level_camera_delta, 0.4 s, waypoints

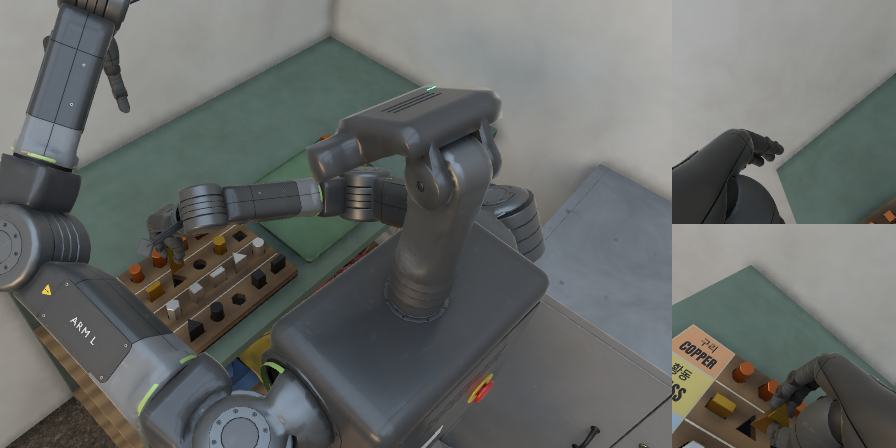R -251 880 674, 0 100 0, -74 0 67, 12, tips 15 32 124, 24 59 126, 6 59 125, -10 41 59, -22 41 53. L -313 538 721, 0 100 0, 69 0 -72, 96, tips 15 12 123, 21 -106 124, 4 -106 125, -13 -107 122, -28 -104 102. Base. Camera 992, 5 75 66, 100 -7 0

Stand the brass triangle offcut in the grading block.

R499527502500499500489t500503499i499498499m500499500r500500503l501499502 L500500500 B500500500
